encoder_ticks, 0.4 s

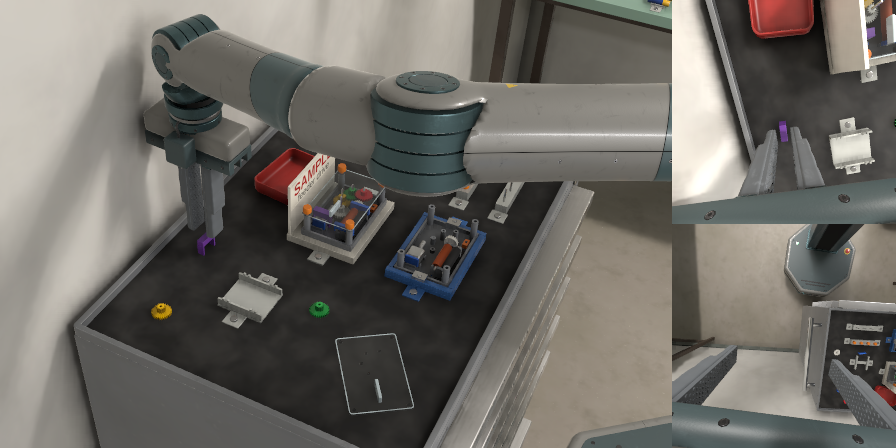R joints -42 137 78 106 -50 101 -116, 471 -224 416, 0 0 -100, 0 100 0, 128. L joints 94 43 -106 60 -80 80 -73, 738 448 49, 0 0 -100, -100 -2 0, 19. Torso joints 790. Base. Camera 121 1153 858, 38 -65 -66, -85 -53 3
1575,3609,2937,3259,1476,3196,726,128,3123,2535,838,2730,1132,2961,1220,19,790,0,0,2048

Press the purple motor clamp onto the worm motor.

1575,3609,2937,3259,1476,3196,726,128,3103,2535,841,2727,1129,2940,1212,19,790,0,0,2048
